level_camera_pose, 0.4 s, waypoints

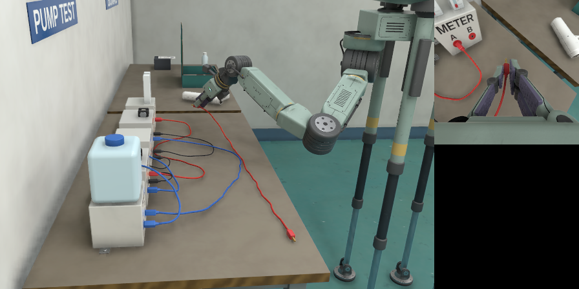R -54 418 1496, -53 66 53, 61 -14 78, 11. Base. Camera 512, 1 36 93, 100 -2 0
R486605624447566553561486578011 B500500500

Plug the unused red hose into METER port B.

R474605627428567519520494598000
